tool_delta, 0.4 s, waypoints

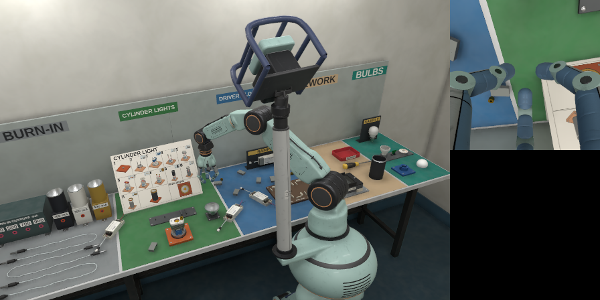R -137 959 1398, 0 100 0, -94 0 34, 28, tips 0 -22 146, 19 11 147, -19 11 146. Base. Camera 1082, -3 49 87, 100 5 0

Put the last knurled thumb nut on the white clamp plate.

R403496525500499408499t500501500i500500500m500500500 B500500500
